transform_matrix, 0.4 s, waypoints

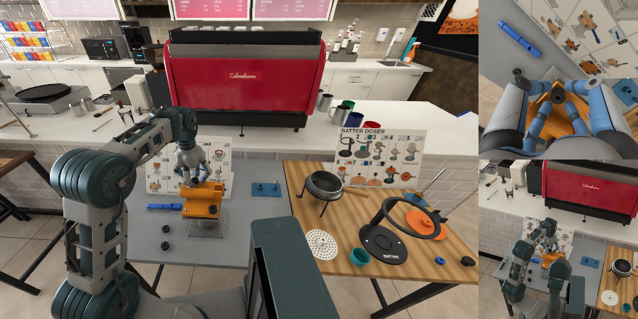R 35 -456 201, 0 0 -100, -97 25 0, 40, tips 0 -29 157, 30 0 157, 0 30 157, -30 0 157. Base. Head -98 39. Camera -72 79 723, -10 -77 -64, -99 13 0
matrix: -0.248 -0.969 0.002 0.035 -0.969 0.248 0.002 -0.456 -0.003 -0.001 -1.000 0.201; gripper: 0.040; thumb: 0.000 -0.029 0.157; index: 0.030 0.000 0.157; middle: 0.000 0.030 0.157; ring: -0.030 0.000 0.157
base: 0.000 0.000 0.000
head: -1.704 0.689

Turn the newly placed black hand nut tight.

matrix: 0.562 -0.827 0.000 0.036 -0.827 -0.562 0.001 -0.456 0.000 -0.001 -1.000 0.201
